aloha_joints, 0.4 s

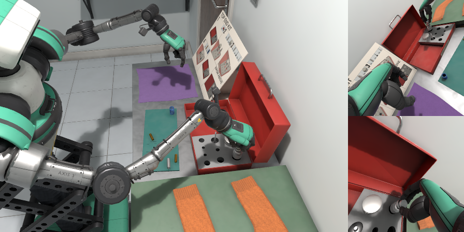R joints 67 12 -42 65 17 -76 49, 712 -110 118, 9 8 -99, 96 -27 6, 13, tips 15 30 124, 24 58 125, 5 58 125, -10 43 56, -22 42 51. L joints 56 63 -32 101 78 -75 -5, 546 300 194, 0 0 -100, -86 51 0, 28, tips 15 -17 125, 15 -77 126, 6 -43 74, -10 -40 66, -21 -39 60. Torso joints 236. Base. Camera 448 -660 836, 6 71 -70, 99 -12 -3
[0.979, 1.106, -0.562, 1.766, 1.368, -1.301, -0.081, 0.29, 0.015, -0.017, 0.125, 0.015, -0.077, 0.126, 0.006, -0.043, 0.074, -0.010, -0.040, 0.066, -0.021, -0.039, 0.060, 1.171, 0.213, -0.734, 1.136, 0.305, -1.324, 0.853, 0.13, 0.015, 0.030, 0.124, 0.024, 0.058, 0.125, 0.005, 0.058, 0.125, -0.010, 0.043, 0.056, -0.022, 0.042, 0.051, 0.236, 0.000, 0.000, 0.000]

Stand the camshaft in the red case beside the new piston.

[0.978, 1.108, -0.561, 1.768, 1.368, -1.300, -0.081, 0.29, 0.015, -0.017, 0.125, 0.015, -0.077, 0.126, 0.006, -0.043, 0.074, -0.010, -0.041, 0.065, -0.021, -0.039, 0.059, 1.157, 0.214, -0.728, 1.132, 0.308, -1.303, 0.857, 0.00, 0.016, 0.050, 0.118, 0.022, 0.048, 0.121, 0.005, 0.048, 0.121, -0.011, 0.044, 0.055, -0.022, 0.042, 0.051, 0.236, 0.000, 0.000, 0.000]
